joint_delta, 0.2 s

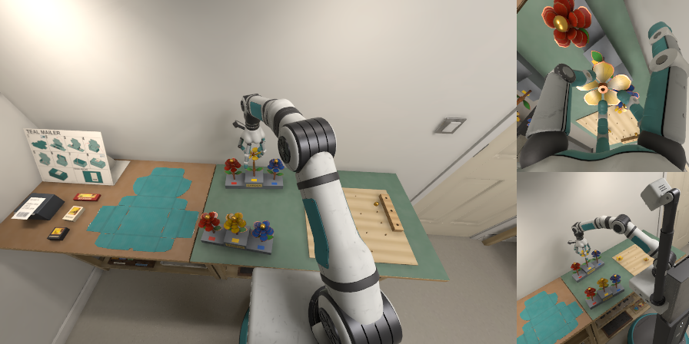R joints -22 49 64 0 67 109, 691 262 244, 0 0 -100, 6 -100 0, 49, tips 0 -30 146, 93 -30 143, 19 27 147, -20 27 147, -93 -31 143. Torso joints 802. Base. Camera 21 195 894, 64 4 -76, 7 -100 0

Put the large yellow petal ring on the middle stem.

R500502504501492499486t500506498i500500500m497496498r503496499l500500500 B500500500
